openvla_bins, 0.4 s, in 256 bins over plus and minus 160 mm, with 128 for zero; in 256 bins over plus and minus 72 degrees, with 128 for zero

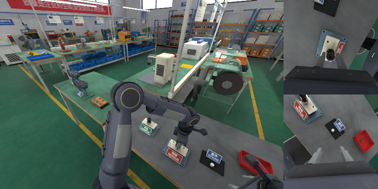R 384 348 404, 8 51 85, 91 -38 14, 60. L 216 282 596, 0 83 56, -40 51 -76, 35. Base. Camera 667, 0 -83 -57

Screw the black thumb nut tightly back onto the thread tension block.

128 128 128 128 128 128 139 128 128 128 128 126 127 39 128 128 128
